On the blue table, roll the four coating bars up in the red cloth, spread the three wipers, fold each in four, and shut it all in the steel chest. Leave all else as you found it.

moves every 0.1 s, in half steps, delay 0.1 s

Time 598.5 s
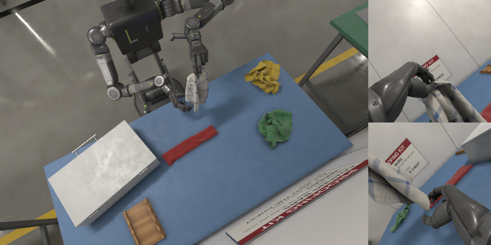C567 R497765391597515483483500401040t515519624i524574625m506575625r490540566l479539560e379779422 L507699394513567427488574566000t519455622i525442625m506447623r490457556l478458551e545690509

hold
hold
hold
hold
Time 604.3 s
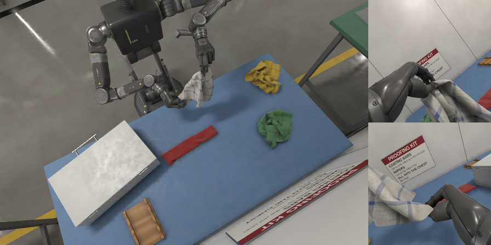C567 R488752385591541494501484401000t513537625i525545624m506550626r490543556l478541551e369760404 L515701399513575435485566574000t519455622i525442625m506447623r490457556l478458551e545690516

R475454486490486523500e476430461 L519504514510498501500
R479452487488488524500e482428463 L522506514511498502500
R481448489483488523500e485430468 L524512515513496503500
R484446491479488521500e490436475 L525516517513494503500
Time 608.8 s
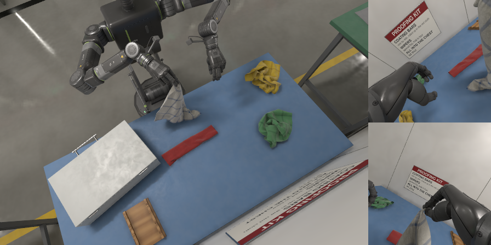C567 R483697381557575467548437439000t512537625i525544623m506550626r490543556l478541551e371704391 L526727408501598479464520591035t515478624i524428625m506429625r490460565l479460559e545689515

R502484504494500500500 L490504499500500506500
R502482507494500500500 L493506502500500506500
R500482506494500500500 L498510506500498506500t500503500i500497500m500497500
R502482504493500499500 L507512517498496514500t500505500i500495500m500495500
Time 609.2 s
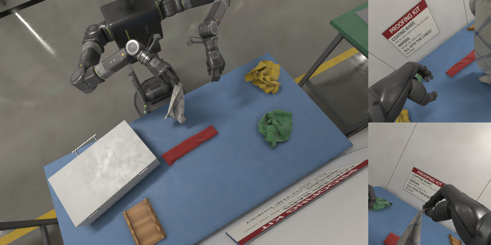C567 R484694382557574464548435441000t512537625i525544623m506550626r490543556l478541551e373702392 L525729409497598480463518591036t515479624i524428625m506428625r490459566l479460559e545690515

R502482504493498499500 L513514525493494523500i500496500
R503480505493498499500 L519516533492492528500
R505478507494500500500 L523518538492490528500
R503480505494500500500e507484504 L524522539491490529500
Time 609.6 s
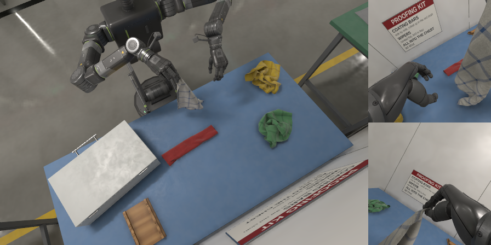C567 R485690382557572461548432445000t512537625i525544623m506550626r490543556l478541551e374701392 L529732414481595474455515588044t515483624i524424625m506424625r490459566l479460559e548696525

R502480504493500499500e500484503 L523522538491490529500
R500482503494500498500 L520522535492490530500
R500484503494500498500 L512522532492492528500
R500488503 L503524527488492526500
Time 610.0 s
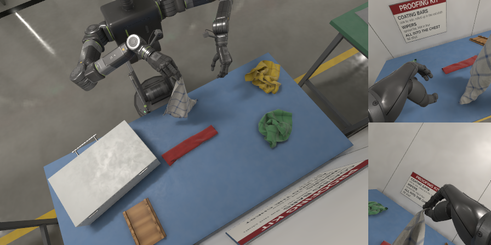C567 R486687383558570458548430448000t512537625i525544623m506550626r490543556l478541551e375698392 L532737421464587467446510584044t515483624i524424625m506424625r490459566l479460559e548704536

R500492503 L496528520484490528500
R499494504 L488530516482490530500
L483532514481490528500
R499498502 L481532513479490527500
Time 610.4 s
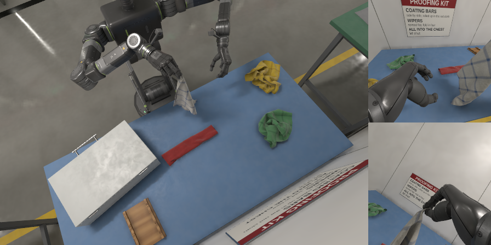C567 R487686383558570458548429448000t512537625i525544623m506550626r490543556l478541551e375698393 L531743424450574454439508579044t515483624i524424625m506424625r490459566l479460559e547710544

R499498502 L481532513481490528500
R500498503 L482532511481490528500
L482530511482490527500
L484526510483490523500
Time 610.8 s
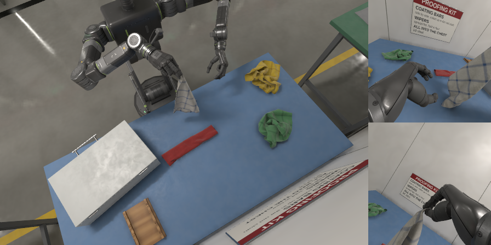C567 R487686384558570458548429448000t512537625i525544623m506550626r490543556l478541551e376698393 L527749426441556441432506573044t515483624i524424625m506424625r490459566l479460559e546714550

R499498502 L485520508486492519500
L486516507488494516500
L488514505490496515500
L492512503492496512500
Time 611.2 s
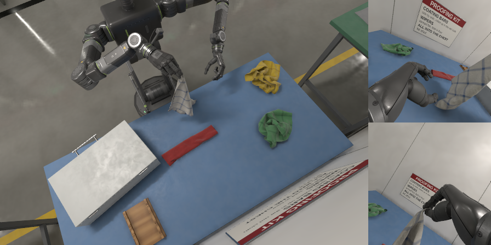C567 R487686384558570458548429448000t512537625i525544623m506550626r490543556l478541551e376698393 L525753427438542434428503569044t515483624i524424625m506424625r490459566l479460559e545717551

L493510502495496509500
R499498502 L492506503495498506500
L490506502495498506500
L490506502495498509500
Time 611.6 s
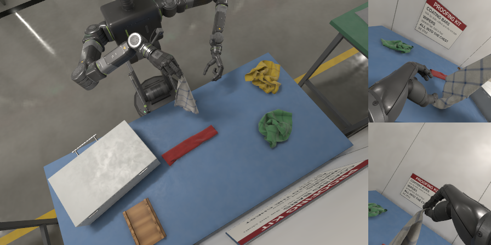C567 R488686384558570458548429448000t512537625i525544623m506550626r490543556l478541551e377698393 L523755428437537431427502568044t515483624i524424625m506424625r490459566l479460559e545720552

L490506502495498509500e495524506
L493506505495498509500e493528508
L496506505496496505500e495520509
Le497510503
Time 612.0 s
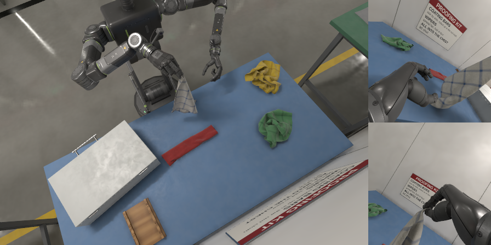C567 R488686384558570458548429448000t512537625i525544623m506550626r490543556l478541551e377698393 L522757428436531429426500567044t515483624i524424625m506424625r490459566l479460559e544724553

hold
hold
hold
hold
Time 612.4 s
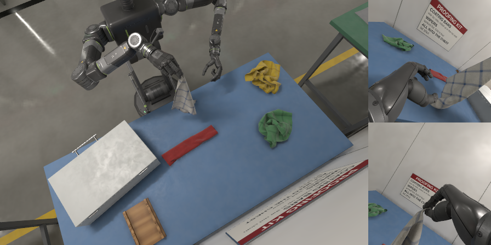C567 R488686384558570458548429448000t512537625i525544623m506550626r490543556l478541551e377698393 L522756428437531429425500566044t515483624i524424625m506424625r490459566l479460559e544724553

hold
hold
hold
hold
